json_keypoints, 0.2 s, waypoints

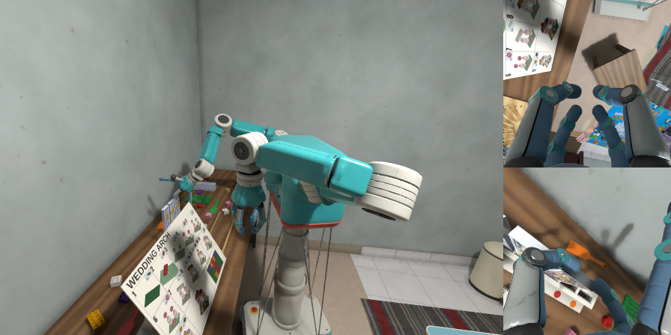R 580 -108 203, 70 -17 -69, -24 -97 0, 23, tips 0 -18 111, 96 0 109, 0 18 111, -96 0 108. L 285 411 360, 0 0 -100, -62 -78 0, 23, tips 0 18 123, 18 0 123, 0 -18 123, -18 0 123. Base. Camera 348 931 710, -12 -93 -33, -99 12 3
{"right": {"points": [496.3, -87.7, 286.8, 585.4, -87.4, 203.5, 575.0, -129.2, 203.4], "thumb": [0.0, -18.4, 111.1], "index": [96.0, 0.0, 108.5], "middle": [0.0, 18.0, 111.0], "ring": [-95.9, 0.0, 108.4]}, "left": {"points": [284.6, 410.8, 479.9, 271.3, 394.3, 359.8, 298.1, 428.2, 360.0], "thumb": [0.0, 18.4, 122.9], "index": [18.2, 0.0, 123.4], "middle": [0.0, -18.2, 123.2], "ring": [-18.2, 0.0, 123.2]}, "base": [0.0, 0.0, 0.000]}

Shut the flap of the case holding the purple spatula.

{"right": {"points": [494.4, -86.5, 306.3, 584.1, -83.5, 223.0, 572.3, -130.8, 222.8], "thumb": [0.0, -21.2, 112.4], "index": [96.1, 0.0, 108.4], "middle": [0.0, 21.0, 113.1], "ring": [-95.4, 0.0, 109.2]}, "left": {"points": [285.0, 410.6, 480.1, 271.8, 394.3, 360.0, 298.4, 428.0, 360.2], "thumb": [0.0, 18.6, 123.0], "index": [17.8, 0.0, 123.6], "middle": [0.0, -17.9, 123.4], "ring": [-17.9, 0.0, 123.4]}}
